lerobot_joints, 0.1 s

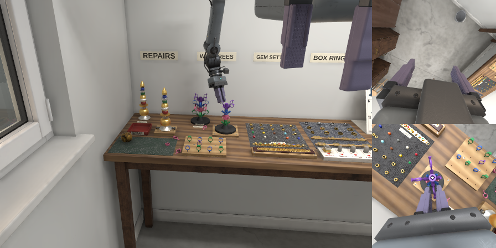R joints -37 85 -53 72 -10 40 144, -18 -610 155, -11 44 -89, 89 45 11, 16. L joints 16 123 -14 133 -70 25 129, 292 448 562, 0 0 -100, 0 -100 0, 94. Torso joints 758. Base. Camera 514 715 628, -23 -89 -39, -97 25 -1
{"right_j1.pos": -36.9, "right_j2.pos": 84.9, "right_j3.pos": -52.9, "right_j4.pos": 71.6, "right_j5.pos": -9.8, "right_j6.pos": 39.7, "right_j7.pos": 144.1, "right_grip.pos": 17, "left_j1.pos": 15.9, "left_j2.pos": 122.7, "left_j3.pos": -14.4, "left_j4.pos": 133.2, "left_j5.pos": -70.1, "left_j6.pos": 25.0, "left_j7.pos": 128.8, "left_grip.pos": 100, "t1.pos": 757.9, "forward.pos": 0.0, "left.pos": 0.0, "turn_left.pos": 0.0}

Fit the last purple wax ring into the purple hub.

{"right_j1.pos": -39.9, "right_j2.pos": 87.9, "right_j3.pos": -53.3, "right_j4.pos": 73.7, "right_j5.pos": -4.0, "right_j6.pos": 39.8, "right_j7.pos": 146.9, "right_grip.pos": 17, "left_j1.pos": 15.9, "left_j2.pos": 122.7, "left_j3.pos": -14.4, "left_j4.pos": 133.3, "left_j5.pos": -70.1, "left_j6.pos": 25.0, "left_j7.pos": 128.9, "left_grip.pos": 100, "t1.pos": 758.0, "forward.pos": 0.0, "left.pos": 0.0, "turn_left.pos": 0.0}
